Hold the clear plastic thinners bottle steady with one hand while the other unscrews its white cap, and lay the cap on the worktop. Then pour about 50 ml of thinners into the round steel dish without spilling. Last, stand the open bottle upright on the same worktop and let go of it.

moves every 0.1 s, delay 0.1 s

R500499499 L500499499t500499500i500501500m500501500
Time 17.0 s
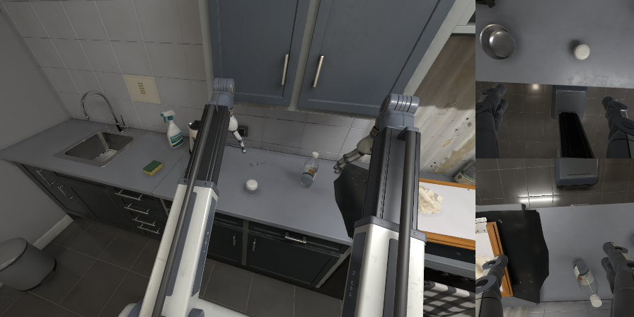C539 R607613366500600501404500528126t500425646i512574647m488574647e597562345 L486613405500600500596500473126t500575645i512426647m488426647e482562382

L504501500501502499500t500491500i500509500m500509500
L510505501501505497500t500488500i500512500m500512500
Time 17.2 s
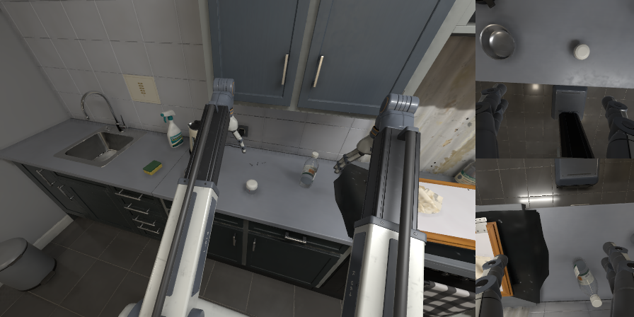C539 R607613366500600501404500528126t500425646i512574647m488574647e597562345 L486614405500600500596500473126t500574646i512427647m488427647e483562382

L514507502502508495500t500489500i500511500m500511500
L515508502502509494500t500498501i500501501m500501501
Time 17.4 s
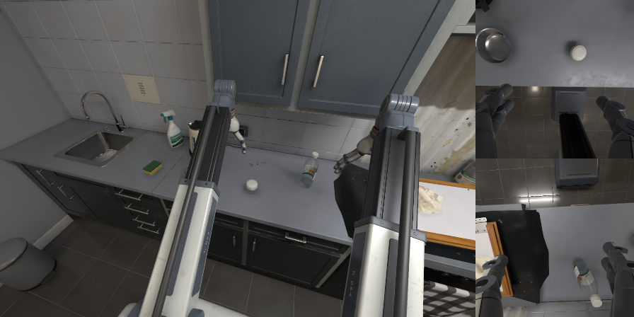C539 R607613366500600501404500528126t500425646i512574647m488574647e597563345 L489615406503600501595498468112t500565646i512436647m488436647e483563382

L521510503503511492500t500488502i500509502m500509502
L530514504504514490500t500500499i500502499m500502499
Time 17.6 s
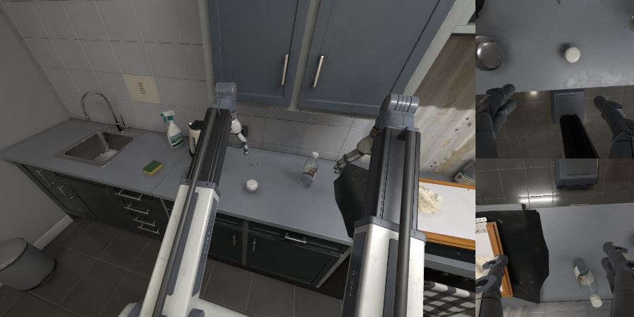C539 R607613366500600501404500528126t500425646i512574647m488574647e597563345 L492617407508600502592494462109t500563647i512437647m488437647e484565382

L539518505505518487500t500500499
L546519504506521485500t500498500i500501500m500501500
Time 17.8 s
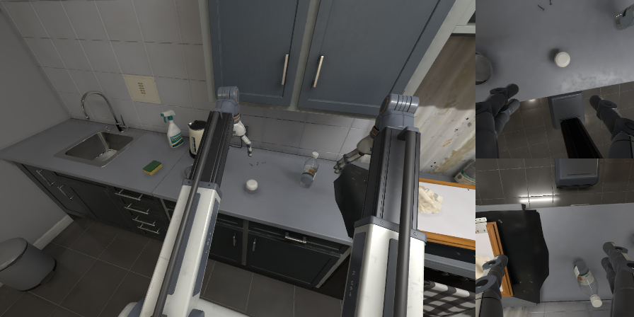C539 R607613366500600501404500528126t500425646i512574647m488574647e597563345 L500621408516599504587488451100t500559647i512442647m488442647e485568382

L549519503508521483500t500482501i500512501m500512501
L552517501509521481500t500501499i500499500m500499500
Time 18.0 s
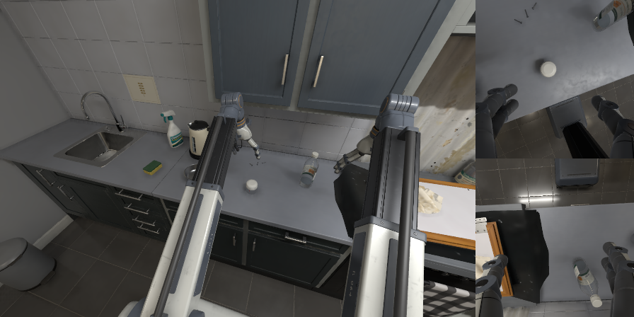C539 R607613366500600501404500528126t500425646i512574647m488574647e597563345 L510625409527596505576482438099t500558647i512442647m488442647e488573382

R499498498 L552515499510520480500
L553512498510519480500
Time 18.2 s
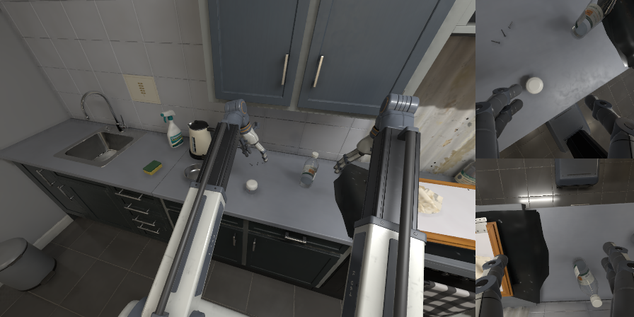C539 R607613366500600501404500528126t500425646i512574647m488574647e597563345 L521629409541591506563476426092t500554647i512445648m488445648e491578382

L553510496511517479500
L553508495512516478500
